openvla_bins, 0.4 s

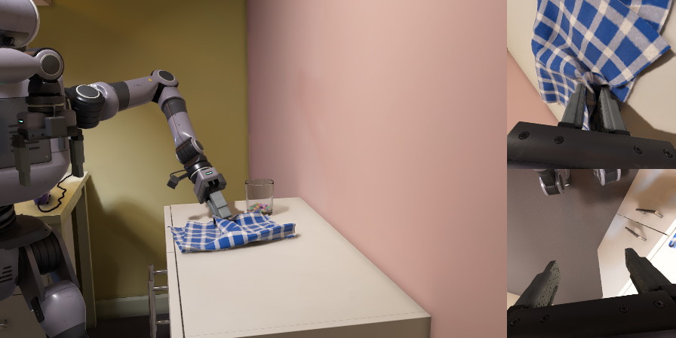R -388 12 996, 1 98 20, 70 -15 70, 94. L -76 122 1321, 46 80 -37, -24 52 82, 22. Camera 1207, -1 -98 -20

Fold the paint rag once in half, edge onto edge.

128 128 128 128 128 128 255 124 120 138 128 128 128 69
